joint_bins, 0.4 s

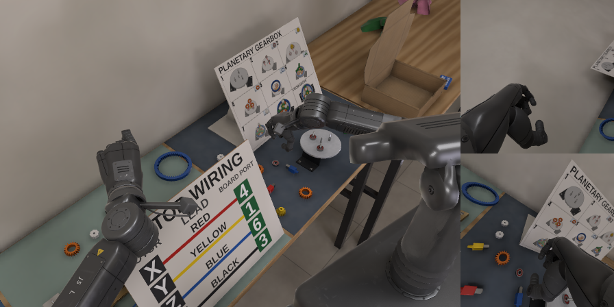R joints 62 48 -63 93 46 -66 43, 577 -261 89, 0 0 -100, 100 0 0, 19, tips 17 23 107, 17 70 108, 6 44 74, -10 41 66, -21 39 59. L joints 73 69 -63 131 20 -46 63, 519 205 345, 73 -15 -67, -62 27 -74, 19, tips 16 -23 106, 17 -71 108, 6 -43 74, -10 -40 66, -21 -39 60. Torso joints 296. Base. Camera -81 345 958, 58 -38 -72, -55 -84 0

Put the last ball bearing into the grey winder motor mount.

116 122 125 117 116 141 131 50 128 128 128 128 128 128 128 128 128 128 128 128 128 128 128 128 128 128 128 128 128 128 51 128 128 128 128 128 128 128 128 128 128 128 128 128 128 128 128 128 128 128
